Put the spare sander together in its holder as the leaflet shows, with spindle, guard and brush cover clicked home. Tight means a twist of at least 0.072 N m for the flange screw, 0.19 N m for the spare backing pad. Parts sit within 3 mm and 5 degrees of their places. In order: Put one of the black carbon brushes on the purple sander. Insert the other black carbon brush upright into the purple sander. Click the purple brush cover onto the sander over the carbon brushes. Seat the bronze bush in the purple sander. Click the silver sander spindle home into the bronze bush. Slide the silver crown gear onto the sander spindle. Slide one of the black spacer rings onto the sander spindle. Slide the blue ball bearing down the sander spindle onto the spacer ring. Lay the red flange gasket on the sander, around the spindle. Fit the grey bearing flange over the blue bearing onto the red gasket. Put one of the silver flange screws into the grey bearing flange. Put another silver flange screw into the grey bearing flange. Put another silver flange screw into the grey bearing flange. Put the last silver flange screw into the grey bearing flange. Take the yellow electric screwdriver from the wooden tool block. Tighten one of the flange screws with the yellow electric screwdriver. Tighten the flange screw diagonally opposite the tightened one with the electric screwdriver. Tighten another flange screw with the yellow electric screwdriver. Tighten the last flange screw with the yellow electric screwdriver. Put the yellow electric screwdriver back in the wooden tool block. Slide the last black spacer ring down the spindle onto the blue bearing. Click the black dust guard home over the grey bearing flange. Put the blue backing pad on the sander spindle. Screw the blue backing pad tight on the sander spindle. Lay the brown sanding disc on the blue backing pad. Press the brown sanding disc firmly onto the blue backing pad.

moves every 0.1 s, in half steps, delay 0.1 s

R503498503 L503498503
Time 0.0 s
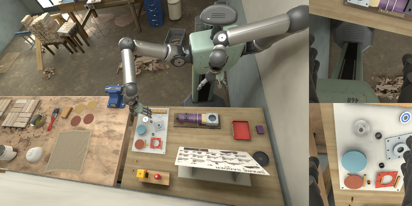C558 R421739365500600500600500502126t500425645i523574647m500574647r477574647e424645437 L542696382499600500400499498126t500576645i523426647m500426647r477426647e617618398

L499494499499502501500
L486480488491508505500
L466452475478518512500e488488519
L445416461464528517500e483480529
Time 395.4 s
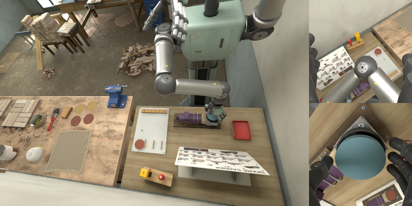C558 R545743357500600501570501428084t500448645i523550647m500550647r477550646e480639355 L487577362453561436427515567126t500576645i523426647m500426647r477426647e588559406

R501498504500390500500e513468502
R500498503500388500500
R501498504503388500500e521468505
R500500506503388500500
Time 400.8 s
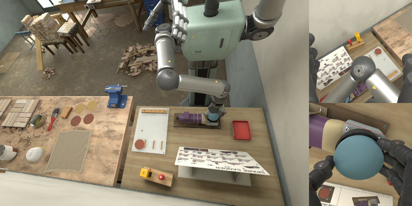C558 R546743358500600501597500526070t500453645i523532647m500540647r477534647e483633355 L487577362453561436427515567126t500576645i523426647m500426647r477426647e587559406

Rt500505500i500497500m500497500r500497500
Rt500499500i500501500m500501500r500501500
hold
Rt500499500i500501500m500501500r500501500
Ri500501500m500501500r500501500
Rt500498500i500502500m500503500r500503500
Rt500494500i500508500m500506500r500509500
R501500501t500491500i500516499m500508500r500514500
Rt500494500i500517499
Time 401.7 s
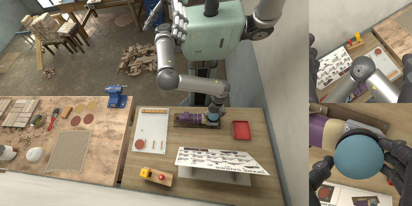C558 R546743357499600501596500526077t500450645i523536647m500544647r477539647e483633355 L487577362453561436427515567126t500576645i523426647m500426647r477426647e587559406

Rt500498500i500511500
Rt500501500i500504500
R500496503t500502500
R500480503t500503500
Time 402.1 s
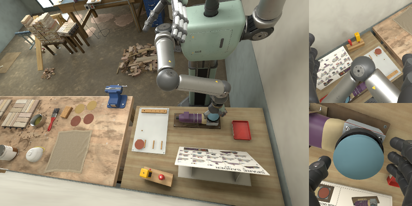C558 R546743357499600501596500527088t500444645i523551646m500550647r477550647e483633355 L487577362453561436427515567126t500576645i523426647m500426647r477426647e587559406

R497462500t500503500
R476464495500496500500
R448476488500492500500e452472507
R412488478500486500500
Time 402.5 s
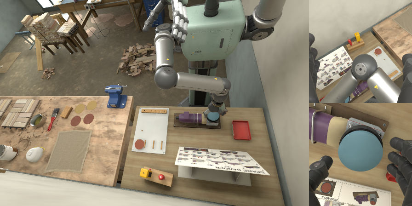C558 R545738357499600501596500527086t500447645i523551646m500550647r477550647e480629356 L487577362453561436427515567126t500576645i523426647m500426647r477426647e588559406

R385494470500482500500
R377498470500478500500
R375498468500474500500e400480533
R378500469500472500500e409482538
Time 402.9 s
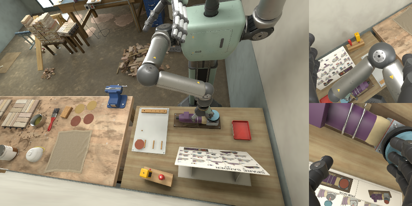C558 R521736350499600501592500540085t500448645i523551646m500550647r477550647e460625359 L487577362453561436427514567126t500576645i523426647m500426647r477426647e588559406

R381502469500472500500e412490541
R378504469500470500500e413496545
R378504466500466500500e413514548
R378506466499466501500e419532548
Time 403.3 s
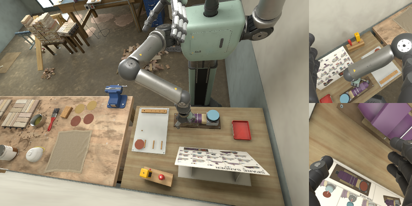C558 R498736344500600501583500556085t500448645i523551646m500550647r477550647e440622369 L487577362453561436427515567126t500576645i523426647m500426647r477426647e588559406

R378508469500466503500e429532547
R377508467499466501500e436532549
R380510467500466500500e447530543
R381512469500468500500e460528537
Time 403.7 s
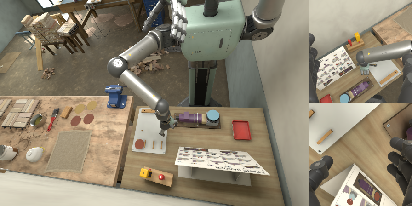C558 R467738335500600500563500577085t500448645i523551646m500550647r477550647e423628380 L486577362453561436427515567126t500576645i523426647m500426647r477426647e588559406

R381514469499468501500e471528527
R378520469499468501500e478534520
R382524467499472501500e488526511
R385534470500474500500e499530499
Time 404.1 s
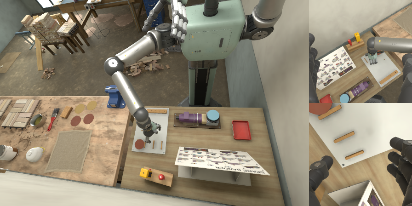C558 R441742327500600500543500590085t500448645i523551646m500550647r477550647e415634387 L487577362453561436427515567126t500576645i523426647m500426647r477426647e588559405

R395536469499476501500e506536489
R416544477499482501500e511542482
R444548484499488501500e516546482
R471540492499492501500e513540485
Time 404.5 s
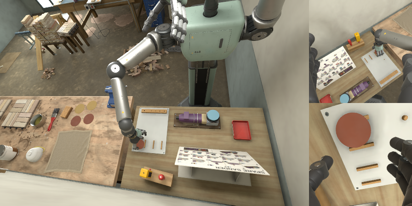C558 R419750321500600500529499596085t500448645i523551646m500550647r477550647e416642386 L486577362454561436427515567126t500576645i523426647m500426647r477426647e588559406

R489528500e509530492
R500512500499498501500
hold
hold
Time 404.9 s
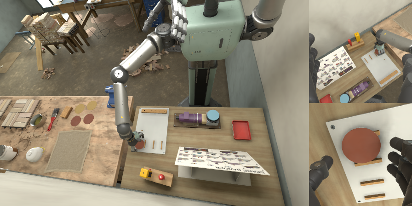C558 R413758319500600500523500597085t500448645i523551646m500550647r477550647e417648384 L487577362453561436427515567126t500576645i523426647m500426647r477426647e588559406

hold
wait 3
R504496502
hold
hold
